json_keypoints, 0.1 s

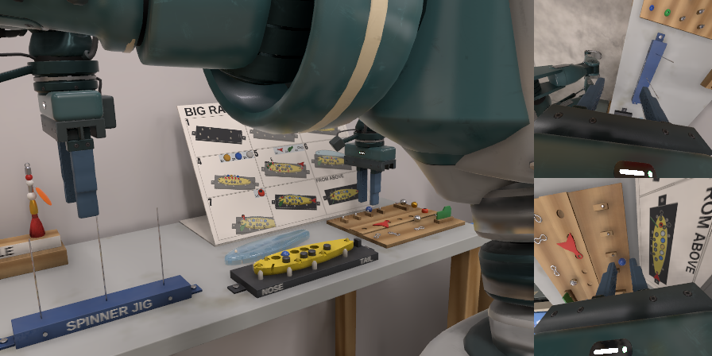R 533 -326 42, 0 0 -100, 100 9 0, 23. L 323 316 201, 0 0 -100, 100 0 0, 63. Base. Camera -233 405 341, 83 -50 -23, -52 -85 -3
{"right": {"points": [532.9, -326.6, 162.5, 511.1, -328.3, 42.5, 554.4, -324.2, 42.4]}, "left": {"points": [322.5, 315.7, 321.0, 364.2, 315.9, 201.1, 281.1, 315.6, 201.0]}, "base": [0.0, 0.0, 0.000]}

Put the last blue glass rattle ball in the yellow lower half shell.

{"right": {"points": [531.7, -327.1, 153.4, 509.8, -328.7, 33.5, 553.1, -325.0, 33.4]}, "left": {"points": [322.5, 315.4, 321.1, 364.2, 315.7, 201.2, 281.1, 315.4, 201.1]}, "base": [-0.1, 0.0, 0.000]}
